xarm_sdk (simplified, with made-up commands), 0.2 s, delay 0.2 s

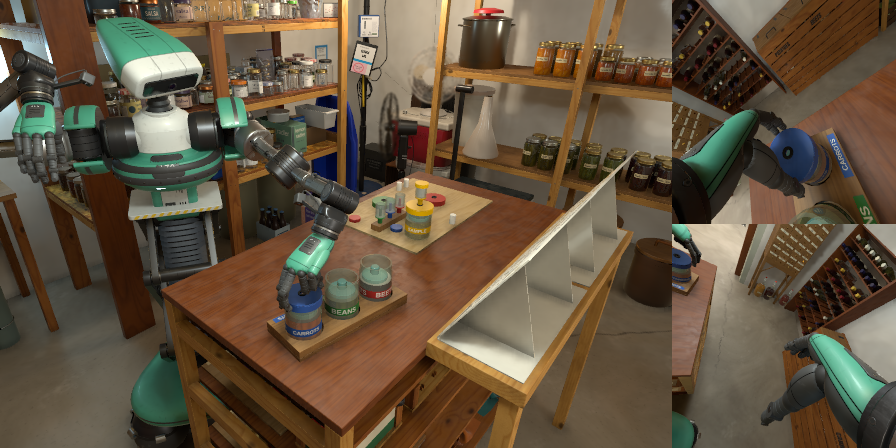R 376 -211 359, 0 0 -100, 100 0 0, 96, tips 15 -12 123, 21 106 124, 4 106 125, -13 107 122, -28 104 102. L 675 254 125, 0 -1 -100, -51 86 -1, 88, tips 13 8 124, 23 -95 125, 5 -94 125, -10 -43 56, -22 -42 51. Base. Camera 1440 76 686, -85 28 -45, 31 95 0
right.set_servo_cartesian([375.6, -211.0, 358.9, -179.9, 0.1, 90.0])
right.set_gripper_position(850)
right.move_thumb(15.0, -12.0, 123.1)
right.move_index(21.1, 105.7, 124.2)
right.move_middle(4.0, 106.3, 125.3)
right.move_ring(-12.5, 106.7, 121.6)
right.move_little(-28.1, 104.4, 102.2)
left.set_servo_cartesian([675.0, 253.8, 124.6, -179.7, -0.2, -149.2])
left.set_gripper_position(779)
left.move_thumb(12.9, 8.1, 124.0)
left.move_index(23.3, -95.3, 125.2)
left.move_middle(5.2, -94.4, 125.2)
left.move_ring(-10.0, -42.9, 56.0)
left.move_little(-21.9, -41.9, 50.9)
base.move(0.0, 0.0, 0.0)

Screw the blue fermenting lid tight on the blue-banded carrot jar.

right.set_servo_cartesian([375.0, -210.5, 358.9, -179.9, 0.1, 90.0])
left.set_servo_cartesian([672.3, 254.6, 130.5, -180.0, -0.4, -116.6])
left.set_gripper_position(850)
left.move_thumb(15.0, 11.3, 123.5)
left.move_index(23.4, -103.8, 125.1)
left.move_middle(5.7, -104.2, 125.1)
left.move_ring(-9.9, -40.4, 63.6)
left.move_little(-21.2, -39.5, 57.0)
base.move(0.0, -0.1, 0.0)
